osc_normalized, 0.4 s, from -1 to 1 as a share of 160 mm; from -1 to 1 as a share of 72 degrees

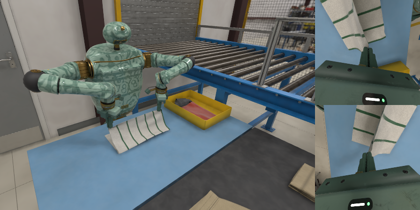R 406 -224 120, -10 2 -99, 87 48 -8, 2. L 414 100 119, -10 -1 -99, -87 49 8, 2. Base. Camera 1167 -523 655, -69 56 -46, 62 78 3

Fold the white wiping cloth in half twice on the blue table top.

[-0.270, -0.004, -0.277, 0.014, 0.018, 0.190, 0.91, -0.263, -0.010, -0.286, -0.011, 0.022, -0.188, 0.90, 0.000, 0.000, 0.000]
